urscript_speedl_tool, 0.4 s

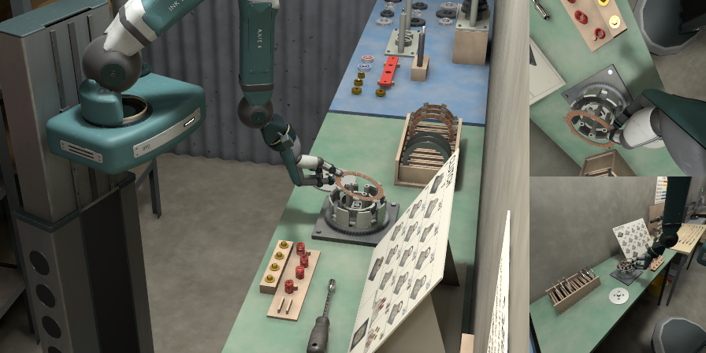R 136 929 1599, 96 26 8, -26 96 8, 0, tips 15 41 124, 17 54 126, 6 45 63. Base. Camera 1041, -1 50 86, 100 2 0

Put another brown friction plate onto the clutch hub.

speedl(in_tool([0.002, 0.045, 0.018, -0.04, 0.01, -0.01]), a=5)
rq_move(255)
set_thumb([0.000, 0.000, 0.000])
set_index([0.000, 0.000, 0.000])
set_middle([0.000, 0.000, 0.000])
set_base([0.000, 0.000, 0.000])
